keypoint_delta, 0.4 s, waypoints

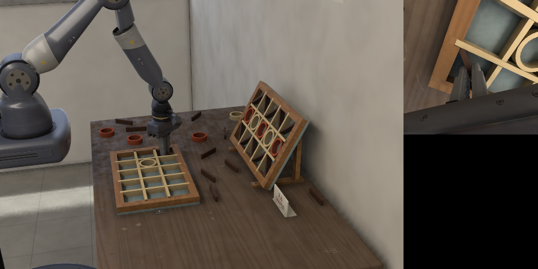R -142 728 1507, 1 100 0, -57 1 -82, 7. Base. Camera 755, -1 41 91, 100 2 0

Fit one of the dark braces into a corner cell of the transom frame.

R500510499495500495503500506 B500500500
